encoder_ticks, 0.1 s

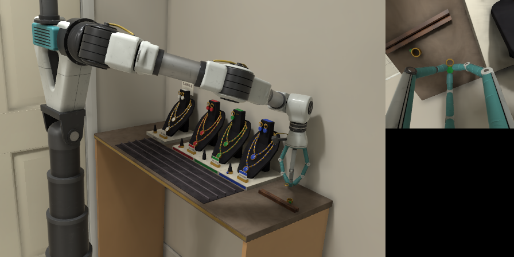R joints 73 47 -93 61 87 -70 -13, 647 -477 31, 1 0 -100, 88 47 1, 13, tips 0 -12 200, 12 7 199, -11 7 199. Torso joints 496. Base. Camera -651 -1277 722, 66 68 -32, 72 -69 4
2878,2585,985,2747,3034,1254,1901,13,0,-12,200,12,7,199,-11,7,199,496,0,0,2048

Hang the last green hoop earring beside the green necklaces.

2885,2670,980,2907,2966,1304,1848,0,0,-6,198,3,2,196,-2,2,196,496,0,0,2048
